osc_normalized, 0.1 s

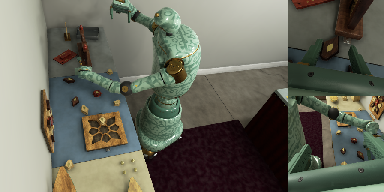R 396 -229 387, 0 92 -40, 97 10 23, 110. L 658 -95 57, 12 -81 -58, -99 -15 1, 56. Base. Camera 550 1148 1161, -20 -65 -73, -98 14 14

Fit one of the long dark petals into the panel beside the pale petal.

[0.000, 0.000, 0.000, 0.000, 0.000, 0.000, -1.00, 0.000, -0.009, -0.011, 0.000, 0.000, 0.000, -0.01, 0.000, 0.000, 0.000]
